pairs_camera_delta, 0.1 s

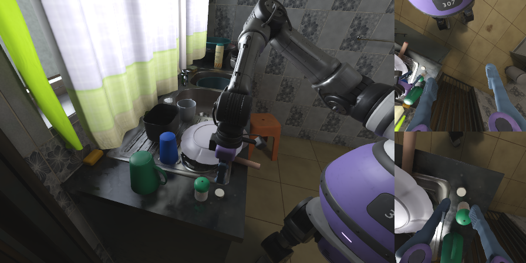R 72 116 524, -4 79 61, -28 57 -77, 41. L 296 67 187, -4 80 60, 50 54 -68, 100. Camera 510, 4 -80 -60

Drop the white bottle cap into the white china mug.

R: position x=+2 y=+29 z=+16 rotation rx=-0.5 ry=+0.0 rz=-0.1 | L: position x=+0 y=+0 z=+0
